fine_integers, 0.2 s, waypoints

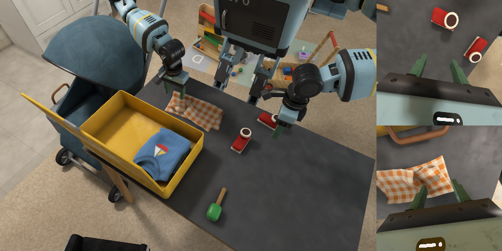R 382 -154 67, 1 2 -100, 5 -100 -2, 61. L 394 271 150, 10 -3 -99, -99 -8 -10, 57. Base. Camera 927 246 806, -48 -30 -82, -53 85 0
38171,-15419,6745,-31234,-789,-194,6094,39405,27139,15025,-22676,21006,-1443,5750,0,0,0

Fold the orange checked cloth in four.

38553,-15518,6632,-31332,-2213,-105,6094,40493,30331,15171,-22686,20838,-1101,6050,38,52,1
